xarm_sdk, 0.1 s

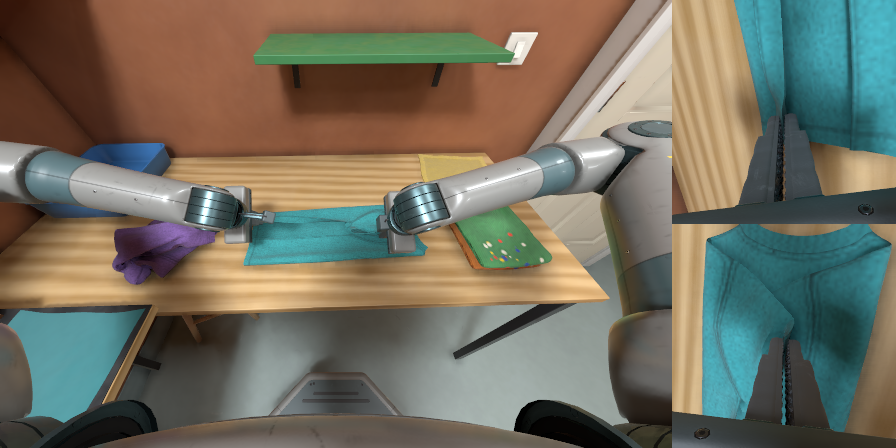R 522 -132 31, 50 2 -87, -87 -4 -50, 4. L 575 230 26, 61 3 -79, -79 -4 -61, 4. Base. Head 0 49. Camera 133 0 516, 66 0 -75, 0 -100 0
right.set_servo_cartesian([522.3, -131.7, 31.3, -150.1, -0.1, -87.3])
right.set_gripper_position(28)
left.set_servo_cartesian([575.2, 229.8, 26.3, -142.2, -0.1, -87.2])
left.set_gripper_position(24)
base.move(0.0, 0.0, 0.0)
head.move(0.0, 48.7)

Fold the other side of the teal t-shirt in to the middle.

right.set_servo_cartesian([522.3, -131.6, 31.3, -150.1, -0.1, -87.3])
right.set_gripper_position(134)
left.set_servo_cartesian([576.1, 229.2, 26.3, -142.3, -0.1, -87.2])
left.set_gripper_position(130)
